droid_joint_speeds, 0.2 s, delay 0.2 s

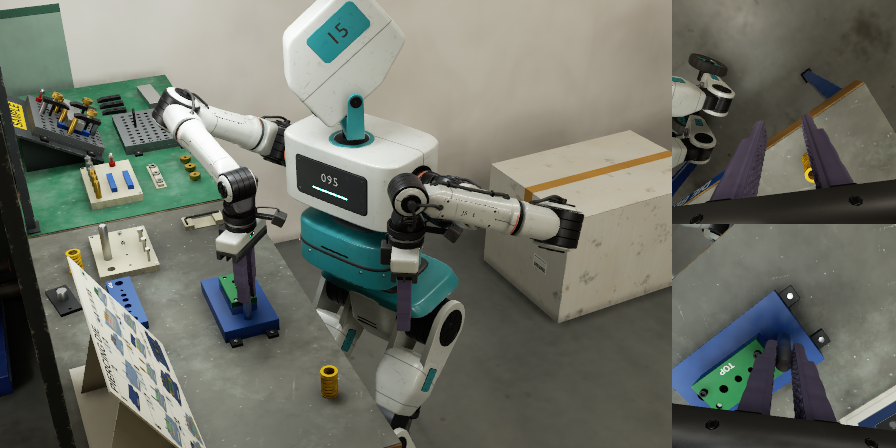R joints 122 13 -108 96 -59 78 -32, 408 -15 944, 0 0 -100, 96 28 0, 17. L joints 139 72 -111 114 114 -108 -14, 350 350 1018, 0 0 -100, 84 55 0, 39. Torso joints 271. Base. Camera 1433 1108 1994, -66 -56 -51, -64 77 -2

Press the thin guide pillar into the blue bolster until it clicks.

[-0.01, 0.01, 0.00, 0.01, -0.01, -0.02, 0.00, 0.78, 0.00, 0.00, 0.00, 0.00, 0.00, 0.00, 0.00, 0.69, 0.000, 0.000, 0.000, 0.00]
